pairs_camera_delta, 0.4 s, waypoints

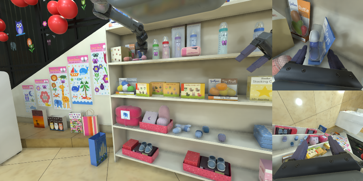R 465 -114 606, -57 68 45, -82 -50 -28, 70. L 45 -342 1268, 1 28 96, 100 -5 1, 70. Base. Camera 937, -5 -99 -15

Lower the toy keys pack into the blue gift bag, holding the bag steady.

R: position x=+0 y=+0 z=+0 | L: position x=-1 y=-3 z=+23 grip=-29 | base forward=+0 left=+0 turn_left=+0.0
